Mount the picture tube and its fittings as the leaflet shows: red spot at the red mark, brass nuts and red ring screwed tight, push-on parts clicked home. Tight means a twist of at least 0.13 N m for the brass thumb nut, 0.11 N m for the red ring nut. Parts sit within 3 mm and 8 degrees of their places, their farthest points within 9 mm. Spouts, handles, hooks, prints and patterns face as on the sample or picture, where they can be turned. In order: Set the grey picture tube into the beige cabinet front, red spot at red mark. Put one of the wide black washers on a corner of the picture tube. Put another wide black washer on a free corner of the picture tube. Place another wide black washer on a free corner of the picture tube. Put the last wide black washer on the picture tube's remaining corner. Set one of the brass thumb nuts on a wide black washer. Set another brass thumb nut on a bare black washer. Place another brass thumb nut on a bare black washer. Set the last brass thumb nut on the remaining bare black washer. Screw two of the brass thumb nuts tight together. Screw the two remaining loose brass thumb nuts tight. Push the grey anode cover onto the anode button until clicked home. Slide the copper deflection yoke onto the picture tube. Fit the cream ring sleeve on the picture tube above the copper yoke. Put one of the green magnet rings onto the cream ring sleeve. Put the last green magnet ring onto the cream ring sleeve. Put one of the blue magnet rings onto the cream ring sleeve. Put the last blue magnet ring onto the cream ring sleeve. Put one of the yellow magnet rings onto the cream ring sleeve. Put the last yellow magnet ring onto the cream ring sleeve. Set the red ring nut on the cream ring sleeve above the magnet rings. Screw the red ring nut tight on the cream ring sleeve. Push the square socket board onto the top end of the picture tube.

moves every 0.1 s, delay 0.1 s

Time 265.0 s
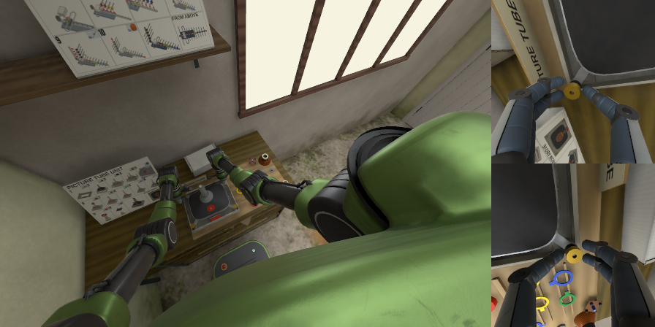C558 R466736366486597518442477578027t500477646i512522647m488521646e513640309 L410736340494597522526523406028t500523645i512478647m488479646e432643268

R502499500500432499500 L502499500500432499500
R502499501500432499500 L502499500500432499500
R502499501500432499500 L502499500500432499500
R501499501500433499500 L502499501500433499500
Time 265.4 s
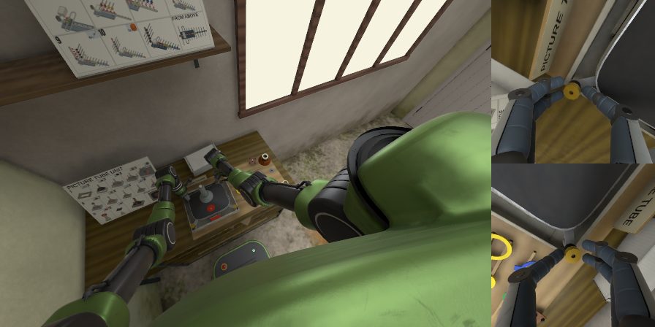C558 R466736367478597504404477518027t500477646i512522647m488521646e513641307 L410736341480597512583523449028t500523645i512478647m488479646e431644267

R501499501500433500500 L502499501500433500500
R500499501500433500500 L501499501500433500500
R500499501500432500500 L501499501500432500500
R500499500500432499500 L500498501501432500500
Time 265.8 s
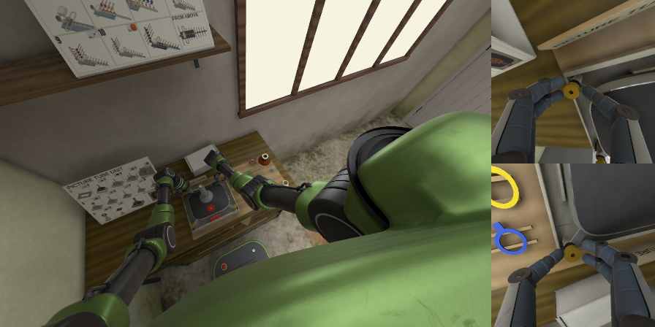C558 R466736367480597488418477448027t500477646i512522647m488521646e515644304 L410736341477597495596523518027t500523645i512478647m488479646e432645264

R499499501501432500500 L500499501501432500500
R499499500501433500500 L499499501501433500500
R499499500501433500500 L499499501501433500500
R499499500501437500500 L499499500501437500500
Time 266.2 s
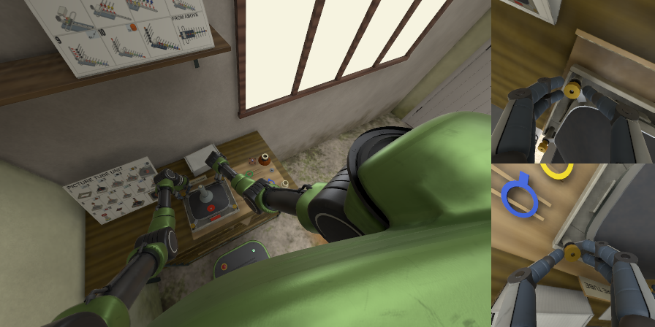C558 R465736367492597478467477409027t500477646i512522647m488521646e516645302 L409736341485597482564523573027t500523645i512478647m488479646e433647261

R499499500501443500500 L500499500501443500500
R500499500501457500500 L500499501502457500500
R500499501501474501500 L501499501501474500500
R501499500 L501499500
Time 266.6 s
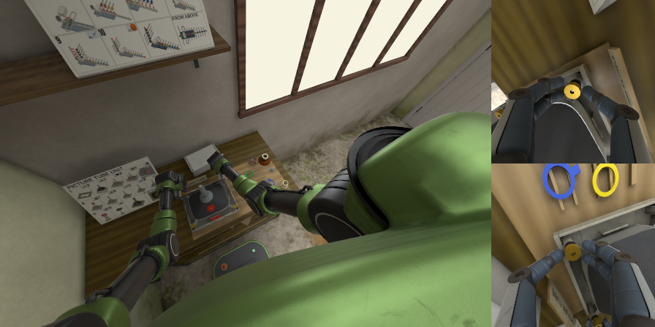C558 R465736367507597478528477407027t500477646i512522647m488521646e518646301 L409736342498597477507523597027t500523645i512478647m488479646e434648259

hold
hold
hold
Rt500504500i500495500m500496501 Lt500497500i500505500m500504500
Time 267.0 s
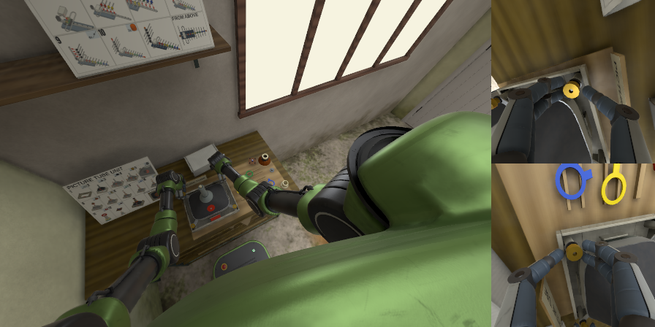C558 R465736368508597479538478410027t500477646i512522647m488521646e519647301 L409736342501597477497523597027t500523645i512478647m488479646e434648259

Rt500505500i500494500 Lt500496500
Rt500505500i500494500m500495500 Li500505500m500504500
Rt500505500i500494500m500494500 Lt500496500i500505500m500505500
Rt500501500i500499500m500494500 Lt500496500i500501499
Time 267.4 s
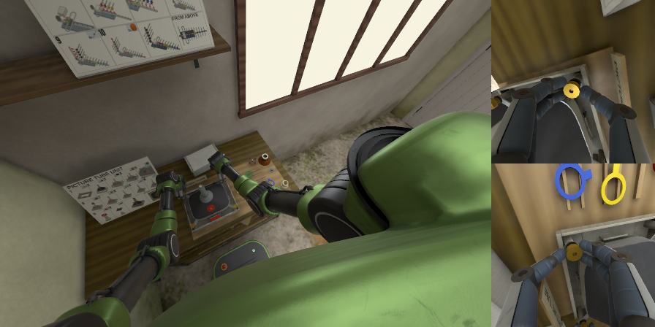C558 R465736368508597479538478410018t500482646i512517648m488516647e519647301 L409736342501597477497523597019t500519645i512483647m488483646e434648259

Ri500499499m500494500 Lt500501500m500505500
Rm500496499 Lt500500501i500502499m500501500
Rt500506498i500494498 Lt500497499i500505499m500502499
Rt500509497i500491498m500495498 Lt500493497i500507498m500504498
Ri500492498 Lt500493497
Rm500495498
hold
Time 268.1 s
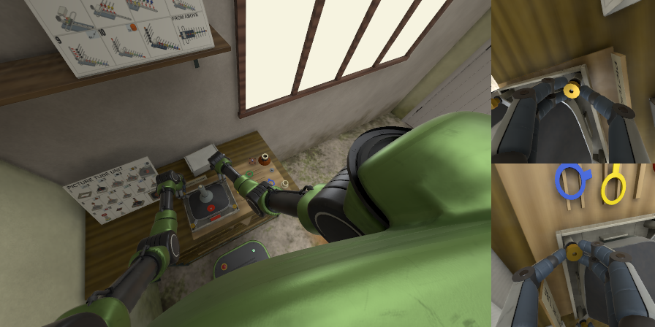C558 R465736368508597479538478410015t500483646i512516647m488513647e519647301 L409736342501597477497523597016t500517645i512483647m488485646e434648259

hold
Lm500504498
R501499499500502500500 L501499499500502500500t500494498i500507498
R501499499500513500500 L501499499500513500500
R502499499500528500500 L502499499500528500500m500505499
R502500499500544500500 L502499498500544500500t500493498
R503500499500556500500 L503499498500556500500
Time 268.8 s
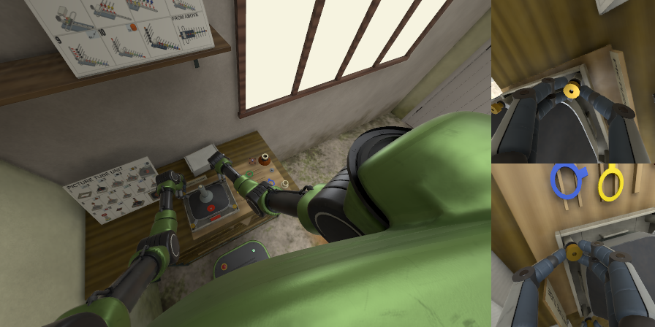C558 R465736368506597478527478407015t500483646i512516647m488513647e519647301 L409736342498597477509523597016t500517645i512484647m488486646e434648259

R503499499500563500500t500509497i500493497m500494497 L503499498500563500500
R504499498500567499500i500492497 L503499498501566499500t500492497i500507498
R503499497500568499500t500510496 L502499498501568499500
R503499497500568499500 L502499497501568499500m500505498
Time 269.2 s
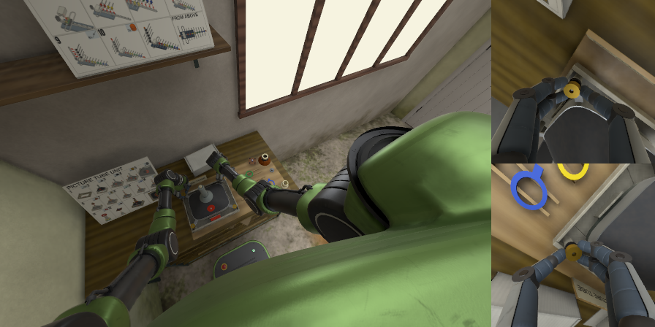C559 R465736367491597479466477409014t500482646i512515647m488512646e517646302 L410736341484597483565523572016t500517645i512484647m488486646e433647261

R503499496500568499500 L502499497500568499500i500508498
R503499496500568499500 L501499497500568500500
R502499495500568499500 L501499497500568500500
R501499495500568500500 L500499497500568500500
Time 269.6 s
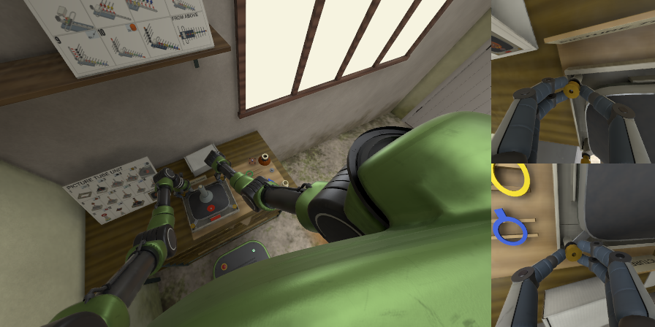C558 R466736367479597490413477457014t500482645i512515647m488512646e514643304 L410736341477597498597523508015t500517645i512484647m488486646e432645264

R500499494499568500500 L500499497499567499500
R500499494499568500500 L500499497499567500500
R499499495499568500500 L499499498499567500500
R498499495499568500500 L499499498499568500500
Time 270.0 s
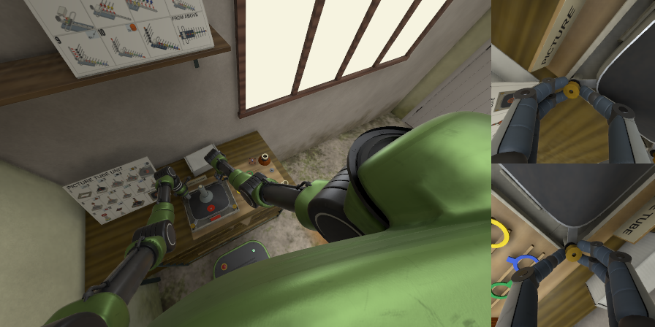C558 R466736367479597510410477536014t500482645i512515647m488512646e512641308 L409736340483597516571523434015t500517644i512484647m488486646e431643267

R498499495499568501500 L499499498499568500500
R497499495499568501500 L498499499500568500500
R496499496499567501500 L498499499500568500500
R496499497499567501500 L499499500500568501500
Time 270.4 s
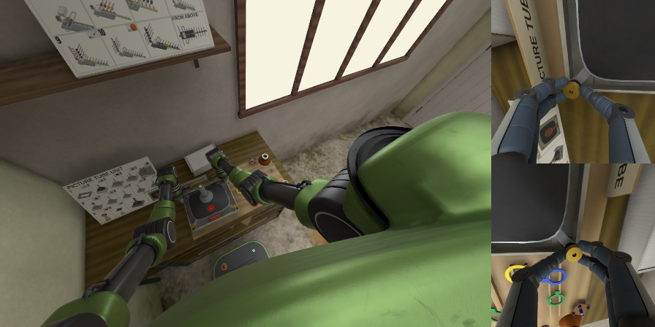C558 R466736367489597520450477584014t500483645i512515647m488513646e513640309 L409736340497597523516523404015t500517644i512484647m488486646e432643269

R496499497500568501500 L499499500500568501500
R495498498500568502500 L499499500500569501500
R496499499500568502500 L499499501500569501500
R496498500500568502500 L499499501500569501500
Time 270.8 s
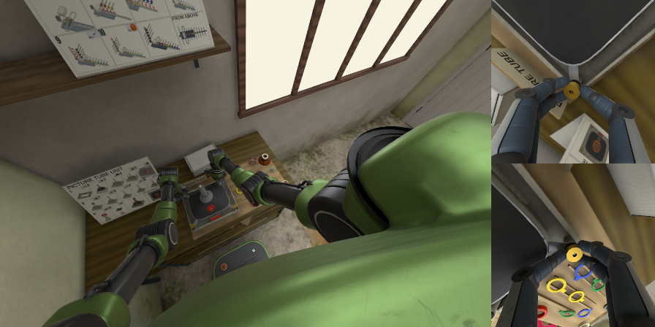C558 R466736366506597523520477595014t500483645i512515647m488513646e515642308 L409736340513597519447523418015t500517645i512485647m488486646e433644267

R496498500500568502500 L500499501501568501500
R496499501501568502500 L500499501501568501500
R497499502501568501500 L501499502501568501500
R498499502501568501500 L501499502501568501500
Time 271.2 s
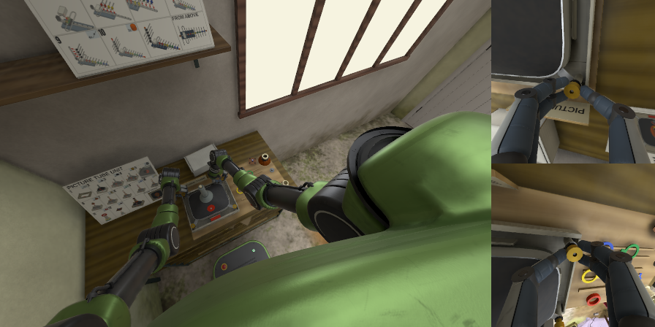C558 R465736366521597511584477548014t500483645i512515647m488513646e518645305 L409736341523597503404524485015t500518645i512485647m488487646e435646263

R499498502501568501500m500492497 L501499502501568501500
R499499502501567501500 L502499502502567501500
R500499502501560501500t500508498i500493498m500493498 L502499501502561500500
R500499502501551501500t500506498i500494498m500494498 L501499501502552500500
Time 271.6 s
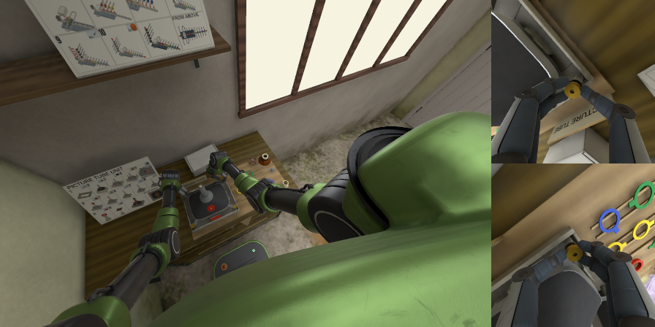C558 R465736367524597496596476486014t500483645i512516647m488513646e519646303 L409736341520597488415524547015t500518645i512486647m488487646e435647261

R500499501501534501500i500493498 L501499501502535500500
hold
Rt500507498
Rt500508498i500491497m500492497
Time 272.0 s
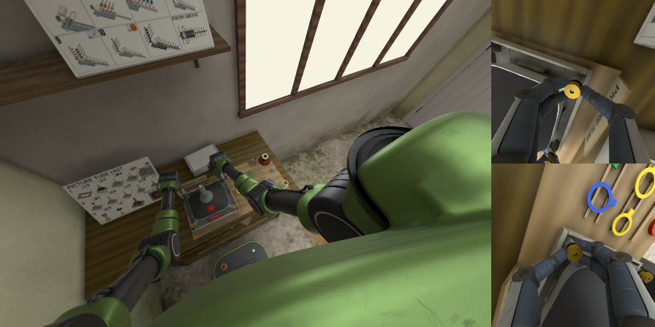C558 R465736367519597487580477445014t500483645i512516647m488513647e519647302 L409736342513597481445523581015t500518645i512486647m488487646e435648260

hold
R500499499500500500500
Rt500508497
hold
hold
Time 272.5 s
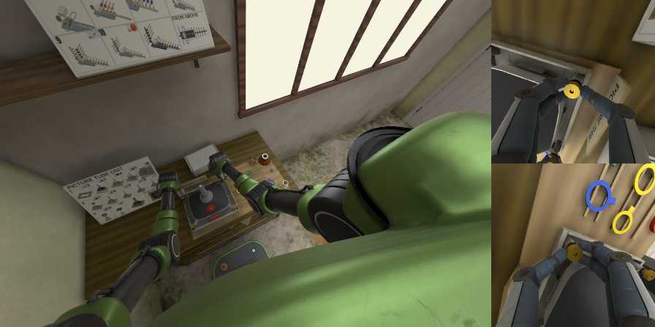C558 R465736368519597487579478444014t500484645i512516647m488513647e519647301 L409736342513597482446522581015t500518645i512485647m488487646e435648260

Rt500504499i500495499m500496499 Lt500496499i500503499m500502499
Rt500499500i500499500m500499500 Lt500501500i500501500m500501500
Rt500498500i500501500m500501500 Lt500502500i500499500m500499500
Rt500497500i500502500m500502500 Lt500503500i500498500m500497500
Rt500496500i500503499m500504499 Lt500503500i500496500m500496500
Rt500496500i500505499m500507499
Rm500507499 Lt500499500
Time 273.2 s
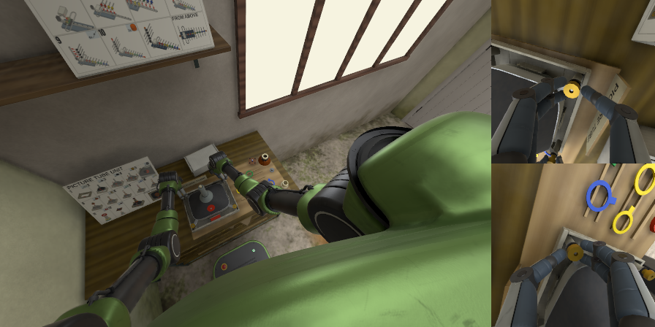C558 R465736368519597487580477444023t500479645i512520647m488518646e519646301 L409736342513597482446522581023t500522645i512481647m488483646e435648259

Ri500502499m500504500 Lt500499500i500497500m500497500
Lt500500501i500498499m500497500
Ri500499500 Lt500501500
R501499499500493500500m500499500 L500499498500493501500t500502500m500498500
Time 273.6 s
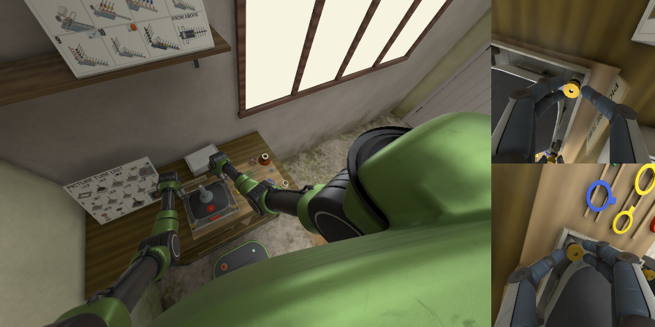C558 R465736367519597487580477444027t500478645i512522646m488522646e519647301 L409736342513597482446522581025t500521645i512479647m488480646e435648259

R500499498500480500500 L500499498500480500500
R500499498500464500500 L500499497499464500500
R500499497500449500500 L499499497500449500500
R500499497500440500500 L499499497500440500500
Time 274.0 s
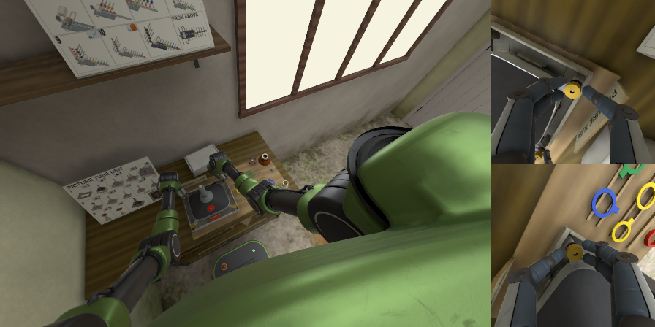C558 R465736367522597492591477464027t500478645i512522647m488521646e519646302 L409736341517597485428523566027t500523645i512478646m488479646e435648260

R500499497500435501500 L499499497500435501500
R500499497499433501500 L499499498500433501500
R501499496499432501500 L499499498500432501500
R501499497499432501500 L500499497500432501500
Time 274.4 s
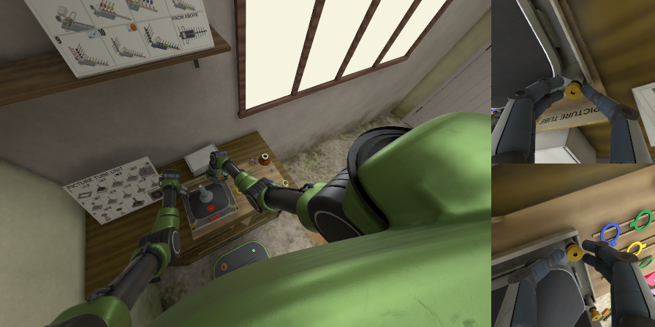C558 R465736367522597508592477532027t500478645i512522647m488521646e518645304 L409736341523597499403523503027t500523645i512478646m488479646e435647262

R502499497500432500500 L500499497500432501500
R502499497500432500500 L501499497500433500500
R502499497500432500500 L502499497500433500500
R502499498499433500500 L502499497499433500500
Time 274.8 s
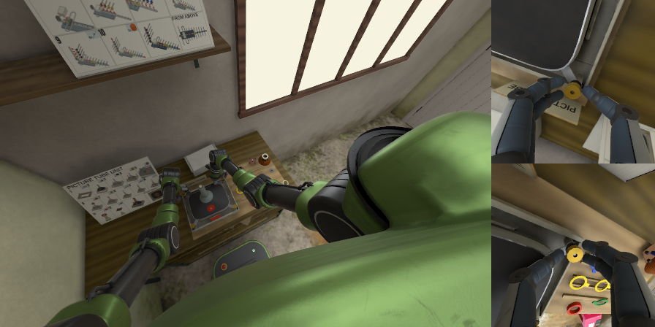C558 R465736366511597521545477586027t500478645i512522647m488521646e516643307 L409736341517597516427523436027t500523645i512478646m488479646e434645265

R503499498499433500500 L502498498499432500500
R503499499499433499500 L502499497499432500500
R503499499499433499500 L503499498500433500500
R503499499499433499500 L503499498500433500500
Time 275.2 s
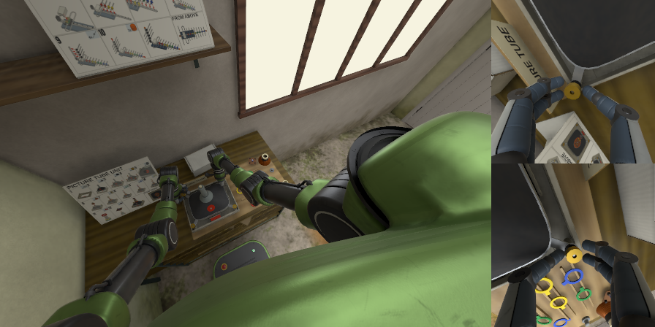C558 R465736367494597522475477594026t500478645i512522647m488521646e514641309 L409736340502597523490523403027t500523645i512478646m488479646e433643268

R503498500500432500500 L503499499500433500500
R503498500500432500500 L503499499500432499500
R502499500500432500500 L502499500500432499500
R502499500500433499500 L502499500500432499500
